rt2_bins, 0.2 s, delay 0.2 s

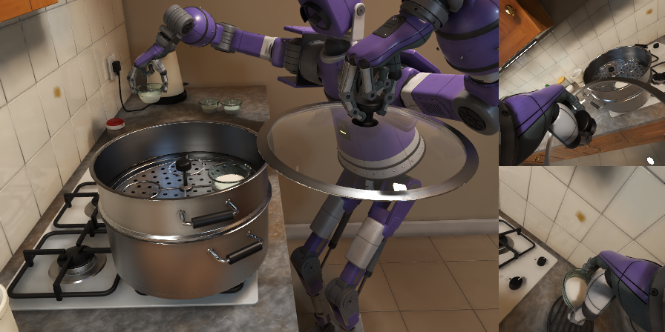R 500 -366 217, 0 0 -100, 89 -45 0, 73, tips 15 6 124, 24 95 125, 6 92 125, -10 43 55. L 422 463 388, 0 0 -100, -97 26 0, 25, tips 15 -25 124, 24 -67 125, 6 -62 126, -10 -43 56. Base. Camera 885 917 621, -44 -77 -46, -86 50 -3

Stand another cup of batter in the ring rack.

0 134 164 140 127 129 149 101 128 128 128 128 128 128 128 128 128 128 128 128 128 128 128 128 128 128 229 128 128 128 128 128 128 128 128 128 128 128 128 128 128 128
